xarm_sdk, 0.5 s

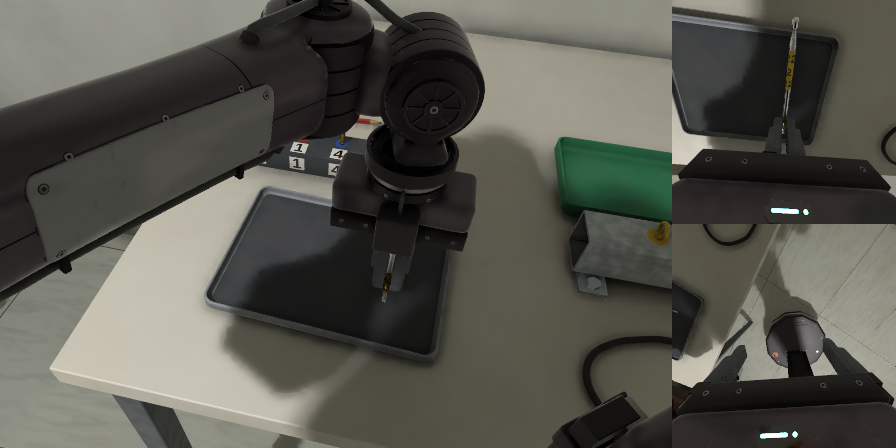R 369 71 185, 0 0 -100, 0 -100 0, 110. L 430 356 47, -3 -3 -100, 79 -62 0, 6. Camera 248 114 441, 31 60 -74, 91 -42 3
right.set_servo_cartesian([368.7, 70.8, 185.1, 179.9, 0.1, 0.0])
right.set_gripper_position(850)
left.set_servo_cartesian([430.5, 356.2, 47.2, -179.8, 2.2, 51.8])
left.set_gripper_position(43)

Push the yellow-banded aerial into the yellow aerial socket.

right.set_servo_cartesian([368.7, 71.5, 185.1, 179.9, 0.1, 0.0])
left.set_servo_cartesian([401.5, 438.4, 71.5, -180.1, -18.4, 52.2])
left.set_gripper_position(0)
